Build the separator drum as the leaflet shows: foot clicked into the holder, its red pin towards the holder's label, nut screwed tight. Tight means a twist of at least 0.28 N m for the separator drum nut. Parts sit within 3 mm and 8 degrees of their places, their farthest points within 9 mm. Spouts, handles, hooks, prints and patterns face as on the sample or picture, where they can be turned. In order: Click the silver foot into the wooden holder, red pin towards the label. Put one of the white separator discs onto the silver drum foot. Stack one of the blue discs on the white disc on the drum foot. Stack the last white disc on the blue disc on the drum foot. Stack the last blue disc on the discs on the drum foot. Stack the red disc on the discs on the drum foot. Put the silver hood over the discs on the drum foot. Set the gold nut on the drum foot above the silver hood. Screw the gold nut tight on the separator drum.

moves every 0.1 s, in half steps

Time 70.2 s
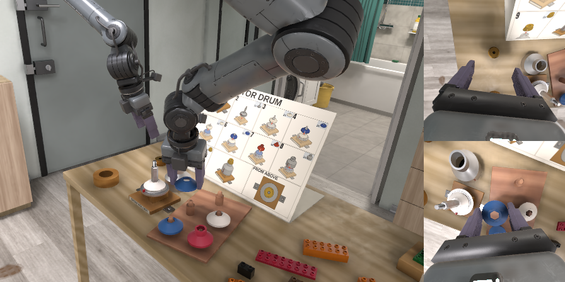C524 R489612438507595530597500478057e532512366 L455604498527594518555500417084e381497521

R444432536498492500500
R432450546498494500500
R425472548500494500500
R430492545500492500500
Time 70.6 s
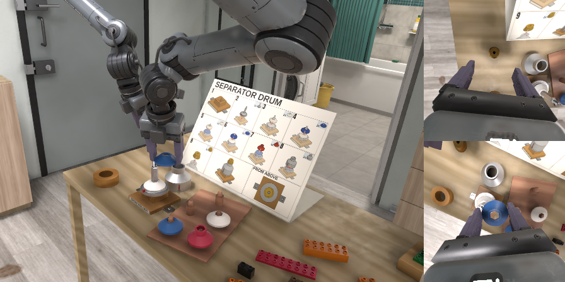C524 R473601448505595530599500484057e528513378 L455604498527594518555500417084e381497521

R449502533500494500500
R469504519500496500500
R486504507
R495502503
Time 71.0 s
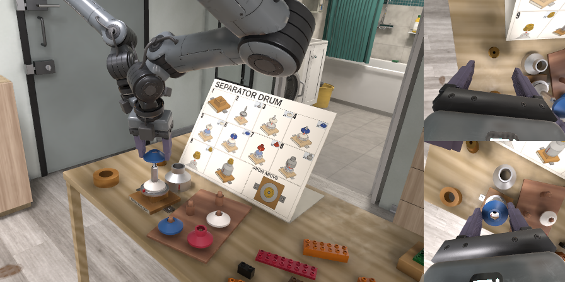C524 R467601452505595530599499486057e523516386 L455604498527594518555500417084e381497521

R498500501
hold
hold
R500516500
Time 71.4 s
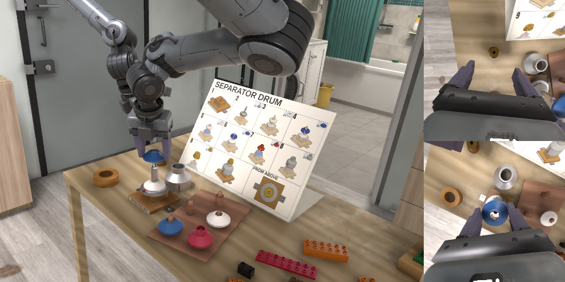C524 R467602452505595530599500486057e523516386 L455604498527594518555500417084e381497521

R500532500
R500542500
R502544500
R500540500
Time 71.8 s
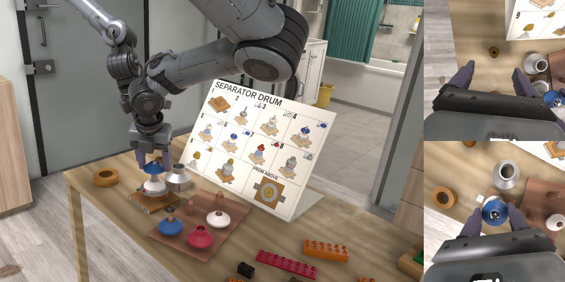C524 R467611452505595530599499486057e521518385 L455604498527594518555500417084e381497521

R498534500
R500538500
R500544500
R500534500
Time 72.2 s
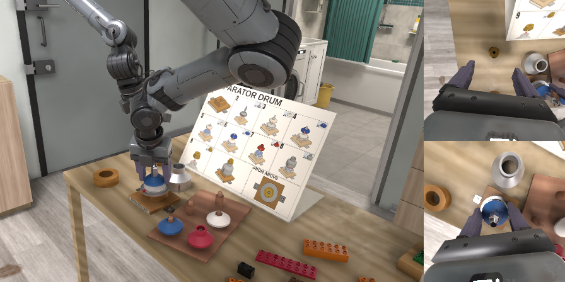C524 R467620452505595530599499486057e519521386 L455604498527594518555500417084e381497521

R500520500500500500513
hold
hold
R500500500
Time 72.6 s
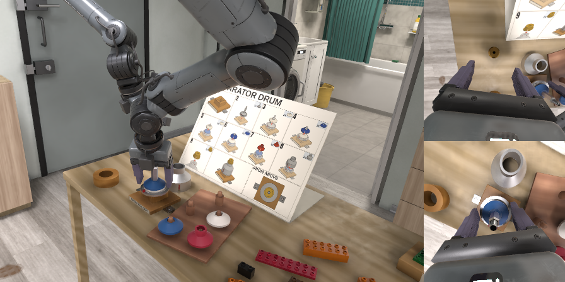C524 R467621452505595530599499486070e518521386 L455604498527594518555500417084e381497521

hold
hold
R500484500500502500500
R500464500500506500500
R505438497500510500500
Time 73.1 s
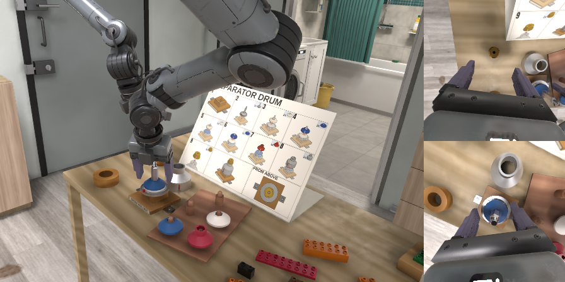C524 R467617452505595530599500484070e519521385 L455604498527594518555500417084e381497521

R510420494500514500500
R524414487500514500500e524478487
R540424478500514500500e531472481
R560456465500514500500
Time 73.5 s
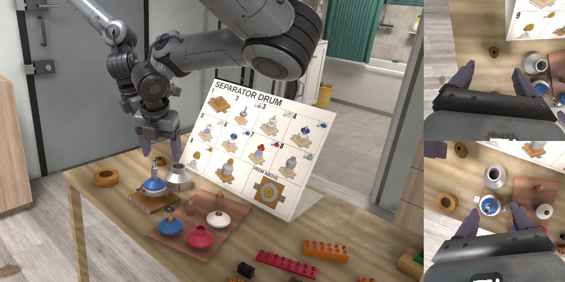C524 R473599449508595530596500473070e524516382 L455604498527594518555500417084e381497521

R572492455498514500500
R581522451498514500500
R581540451500514500500
R582552449500514500500
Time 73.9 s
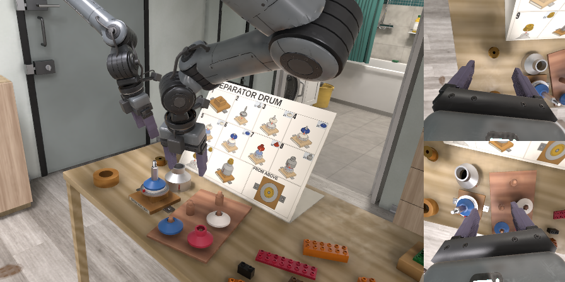C524 R491604438512595528593500463070e531512366 L455604498527594518555500417084e381497521

R579556451500514500500
R574556454500514500500
R568550456502514500500
R550534469502510500500
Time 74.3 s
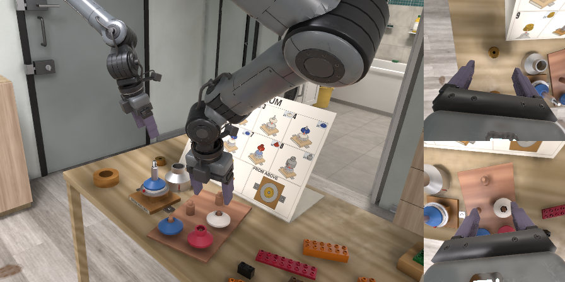C524 R507616428514595526588500453070e533510353 L455604498527594518555500417084e381497521

R531520481500508500500
R516508493
R507502497
hold
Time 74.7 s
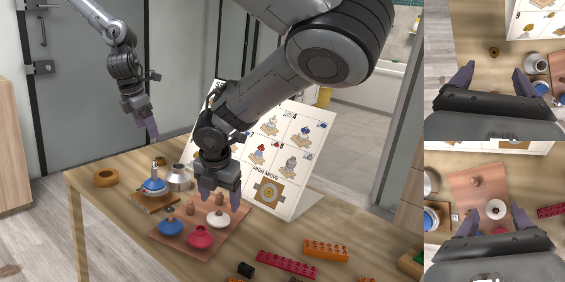C524 R510617426515595526587500451070e533510351 L455604498527594518555500417084e381497521

hold
hold
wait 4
R500514500
R500530500
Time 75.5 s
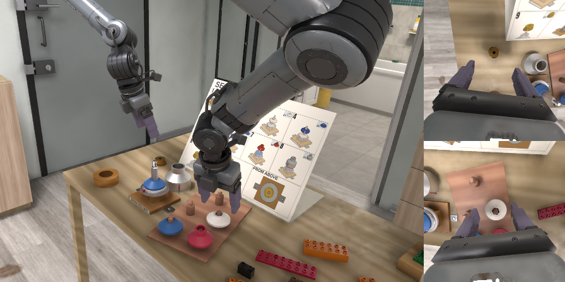C524 R510620426515595526587500451070e533510351 L455604498527594518555500417084e381497521

R500542500
R498544500
R498532500
R500518500
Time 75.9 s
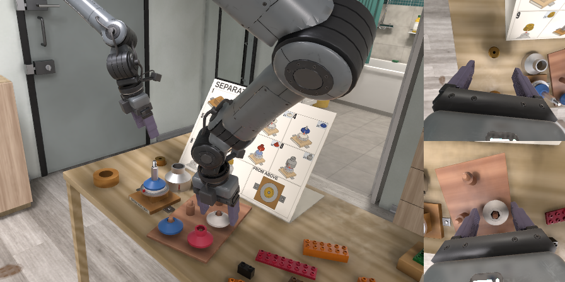C524 R510627426515595526587500451070e531514353 L455604498527594518555500417084e381497521

hold
R500502500
R500500500500500500482
hold
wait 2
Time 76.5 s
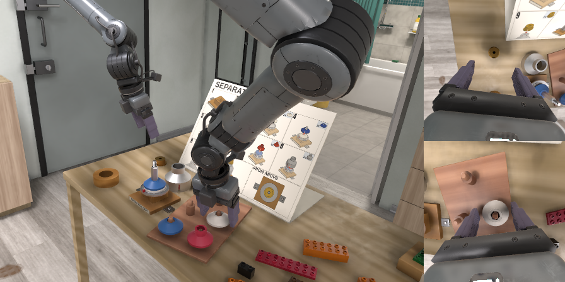C524 R510628426515595526587500451067e530515353 L455604498527594518555500417084e381497521

hold
hold
hold
hold
R500500500500500500494
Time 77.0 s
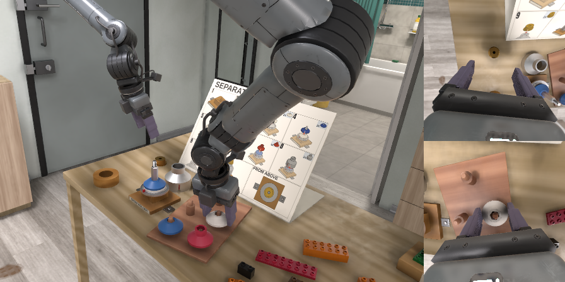C524 R510628426515595526587500451056e530515353 L455604498527594518555500417084e381497521

hold
hold
R500486500
R498468501
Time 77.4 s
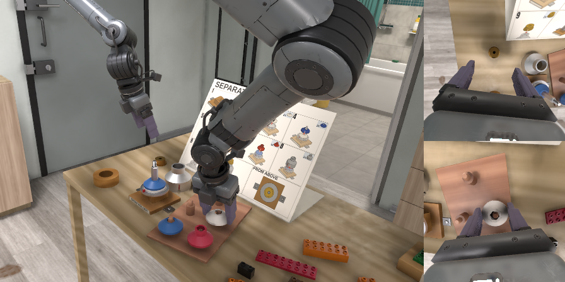C524 R510626426515595526587500451056e531514353 L455604498527594518555500417084e381497521

R488444509e515476499
R471426518
R452424530
R435432540
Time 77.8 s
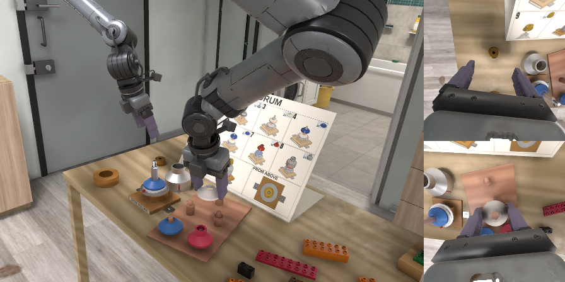C524 R502610431515595526587500451056e533510354 L455604498527594518555500417084e381497521

R423442548500498500500
R418454551
R416466550
R412476553
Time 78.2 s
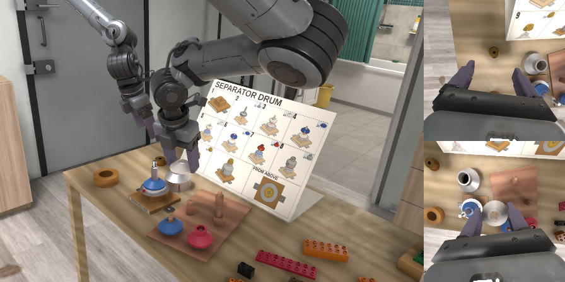C524 R484601442514595527588500452056e528516369 L455604498527594518555500417084e381497521

R414488554
R421498547498498500500e448526582
R443504534
R468506521
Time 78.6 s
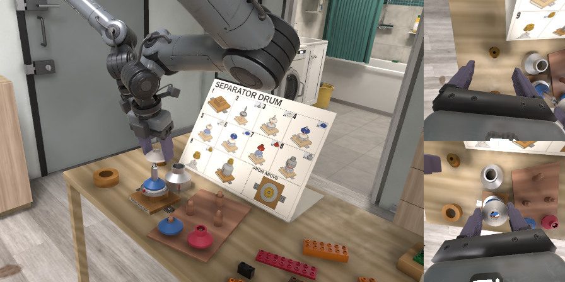C524 R469601452514595526588500453056e518522386 L455604498527594518555500417084e381497521

R486506509
R493502503
hold
R500500500
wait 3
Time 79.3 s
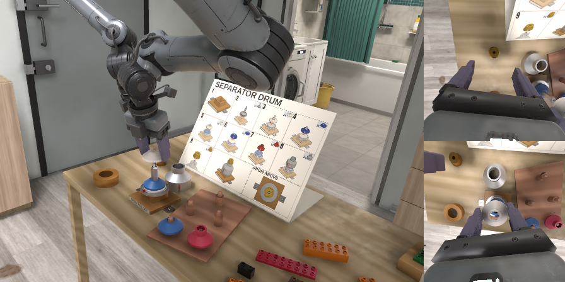C524 R467601452514595526588500453056e516523388 L455604498527594518555500417084e381497521

R502514500
R502530500
R500540498
R500544500
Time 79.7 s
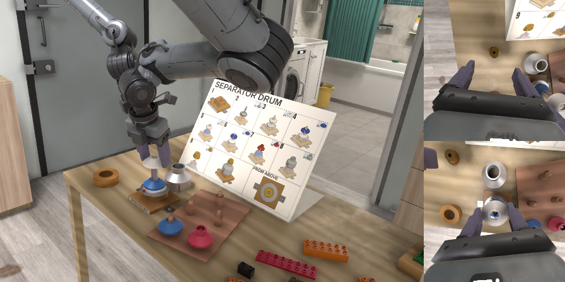C524 R468607452514596526588499453056e516523387 L455604498527594518555500417084e381497521

R500540500
R500532500
R500534500
R500538500
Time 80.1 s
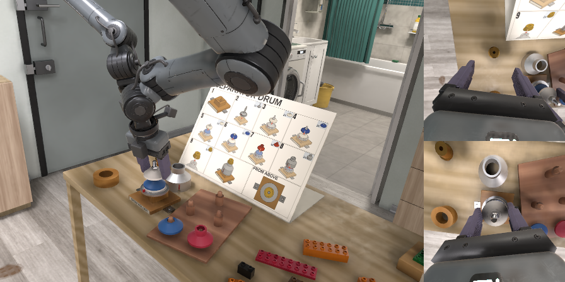C524 R468615452514595526588499453056e515524387 L455604498527594518555500417084e381497521

R500532500
R498518500502500500515
R498506500
R500502500500500500500
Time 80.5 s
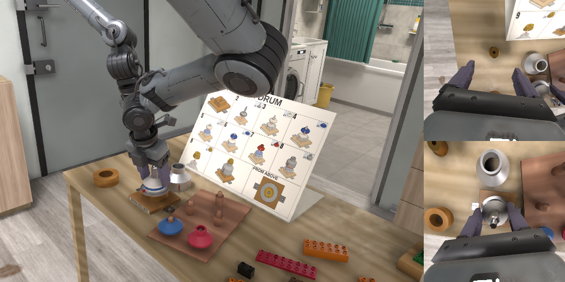C524 R468620452514595527588500453062e514525387 L455604498527594518555500417084e381497521

hold
hold
hold
R500486500500498500500
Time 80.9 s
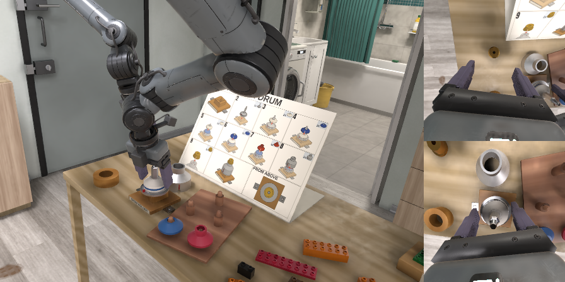C524 R468620452514595526588500453071e514525387 L455604498527594518555500417084e381497521

R500468500500494500500
R501440496500490500500
R504422491500486500500
R511430478500486500500
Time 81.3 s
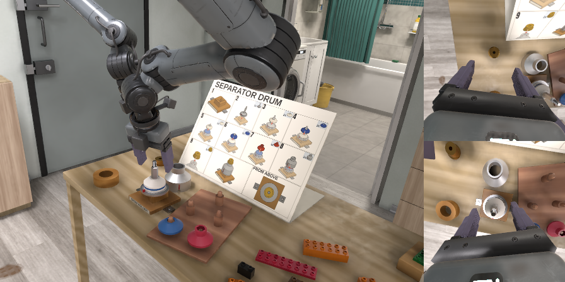C524 R468608451512595528591500459071e518522385 L455604498527594518555500417084e381497521

R517450461498486500500
R525484438498484500500
R533516421500486500500
R535538414500486500500 L500500498
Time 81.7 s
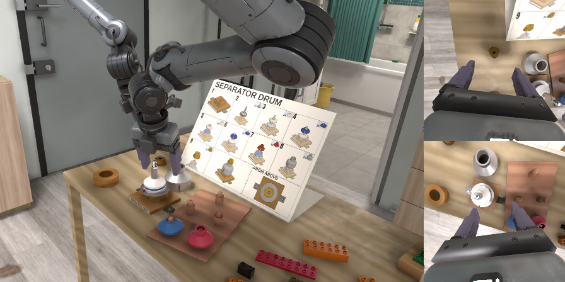C524 R474605436509595529596500471071e527517374 L455604498527594518555500417084e381497521

R534548416500486502500
R532552423500486502500
R528550431500486500500
R520536451500488500500
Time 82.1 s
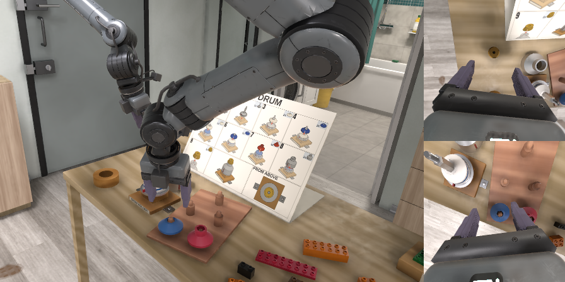C524 R481615420506596528598500481071e532512358 L455604498527594518555500417084e381497521

R513522472500492500500
R507510487500496500500
R501506494500498500500
R500502498
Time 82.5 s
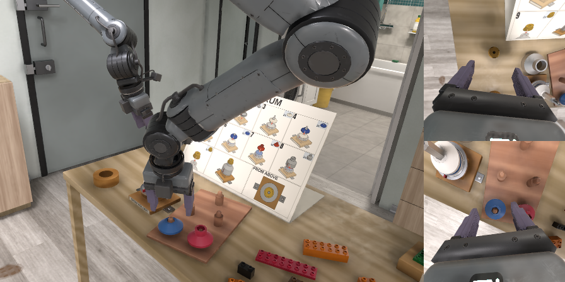C524 R482618417505596529599500484071e533511354 L455604498527594518555500417084e381497521

hold
hold
R498514500
R498528501
R498540501e490516516
